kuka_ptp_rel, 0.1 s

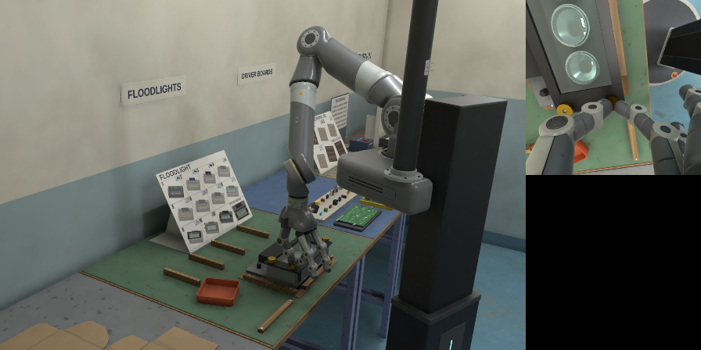R joints 0 62 34 140 74 -41 140, 280 175 113, 0 -2 -100, -98 -17 0, 2, tips 0 -14 176, 30 98 174, 0 12 178, -30 98 174. Torso joints 988. Base. Camera -789 1114 830, 76 -57 -31, -59 -81 4

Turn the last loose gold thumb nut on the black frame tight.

PTP_REL {A1 -0.37, A2 -0.06, A3 0.16, A4 0.19, A5 0.28, A6 -0.60, A7 1.37}
GRIP(11.8)
SET_thumb({thumb_x 0.0, thumb_y -2.9, thumb_z 0.9})
SET_index({index_x 0.0, index_y 5.6, index_z -4.7})
SET_middle({middle_x 0.0, middle_y 5.2, middle_z 1.9})
SET_ring({ring_x 0.0, ring_y 5.6, ring_z -4.7})
